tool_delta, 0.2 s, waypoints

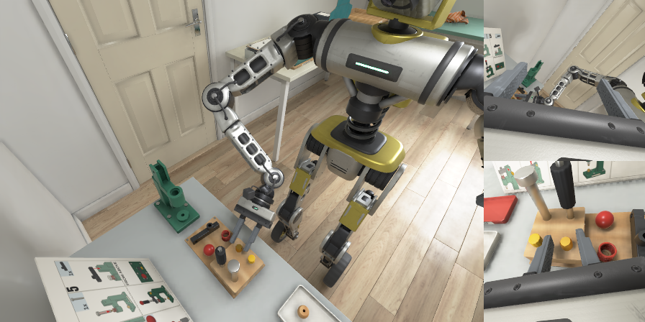R -9 640 307, -46 50 -74, -85 0 53, 36. L 277 171 184, -86 7 50, 43 -41 80, 110. Camera 700, 0 71 71, 100 1 0

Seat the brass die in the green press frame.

R496500509500500500500
